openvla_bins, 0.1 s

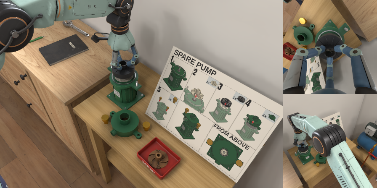R -69 -116 972, 1 67 75, 49 -65 58, 27, tips 0 -22 145, 19 10 145, -18 10 145. Camera 1625, -2 -66 -75

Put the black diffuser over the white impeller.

128 129 130 128 128 128 22 128 128 128 128 128 128 128 128 128
